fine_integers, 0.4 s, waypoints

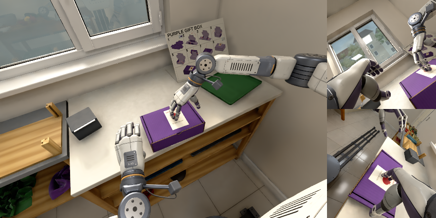R 532 -67 945, -3 -12 -99, 5 99 -12, 96, tips 15 -11 123, 21 103 125, 6 109 125, -13 106 122, -28 104 103. L 465 170 1016, 79 -22 -57, -55 15 -82, 60, tips 15 -9 125, 21 -84 125, 4 -84 125, -12 -85 121, -28 -87 109. Base. Camera 157 179 1440, 65 -24 -72, -43 -90 -9
53219,-6685,94538,-863,-31037,1848,9600,1473,-1130,12297,2109,10340,12501,602,10916,12469,-1280,10560,12181,-2817,10387,10253,46540,17020,101620,-14397,18954,-9890,6016,1504,-904,12460,2099,-8434,12505,356,-8406,12510,-1217,-8478,12145,-2785,-8728,10871,0,0,0

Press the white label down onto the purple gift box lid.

55779,-7115,93531,-1032,-30888,2441,9600,1460,-1094,12382,2149,10592,12381,-107,10491,12658,-1276,10548,12115,-2811,10410,10256,46831,17045,101500,-14419,18977,-9879,6013,1520,-969,12452,2095,-8453,12505,359,-8411,12506,-1209,-8408,12117,-2787,-8731,10869,0,-10,-4
